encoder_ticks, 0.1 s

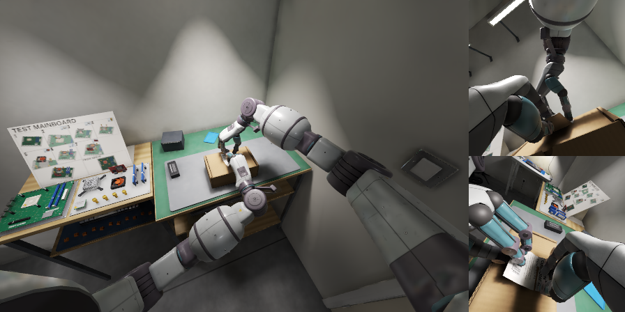R joints 71 15 -67 67 88 -74 -58, 725 90 973, 3 -6 -100, -19 98 -6, 12, tips 21 41 153, 30 73 154, 6 74 154. L joints 21 14 -48 106 -71 -83 80, 645 70 988, 74 39 -55, -44 -34 -83, 0, tips 22 -48 153, 30 -64 154, 6 -66 154. Torso joints 569. Base. Camera 105 8 1553, 71 7 -70, 10 -99 0
2855,2217,1287,2810,3053,1203,1389,12,21,41,153,30,73,154,6,74,154,2290,2203,1497,3255,1241,1103,2958,0,22,-48,153,30,-64,154,6,-66,154,569,0,0,2048

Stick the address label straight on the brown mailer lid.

2854,2216,1284,2804,3048,1205,1384,14,21,41,153,30,76,155,6,76,155,2293,2202,1497,3256,1241,1103,2956,0,21,-53,151,30,-59,152,6,-64,153,568,0,0,2048
